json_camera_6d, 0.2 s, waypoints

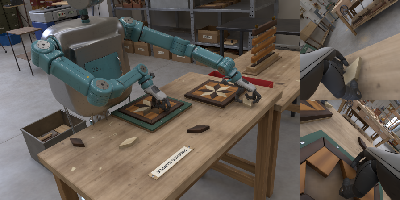R 60 53 1394, 15 87 46, 71 23 -66, 21, tips 17 22 107, 17 71 108, 7 45 64. L 487 18 1399, 12 89 43, -95 -3 31, 30, tips 16 -16 107, 16 -78 108, 6 -44 74. Base. Camera 687, -12 -89 -43
{"right": {"position": [0.060, 0.053, 1.394], "rotation": [0.689, -0.425, 0.587, 0.710, 0.233, -0.665], "gripper": 0.021, "thumb": [0.017, 0.022, 0.107], "index": [0.017, 0.071, 0.108], "middle": [0.007, 0.045, 0.064]}, "left": {"position": [0.487, 0.018, 1.399], "rotation": [-0.292, 0.449, -0.845, -0.949, -0.028, 0.313], "gripper": 0.030, "thumb": [0.016, -0.016, 0.107], "index": [0.016, -0.078, 0.108], "middle": [0.006, -0.044, 0.074]}, "base": [0.000, 0.000, 0.000]}

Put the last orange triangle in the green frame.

{"right": {"position": [0.060, 0.053, 1.394], "rotation": [0.689, -0.425, 0.587, 0.710, 0.233, -0.665], "gripper": 0.017, "thumb": [0.017, 0.023, 0.107], "index": [0.017, 0.069, 0.108], "middle": [0.007, 0.045, 0.063]}, "left": {"position": [0.487, 0.018, 1.398], "rotation": [-0.291, 0.449, -0.845, -0.949, -0.028, 0.313], "gripper": 0.022, "thumb": [0.017, -0.024, 0.107], "index": [0.017, -0.070, 0.108], "middle": [0.006, -0.044, 0.074]}, "base": [0.000, 0.000, 0.000]}
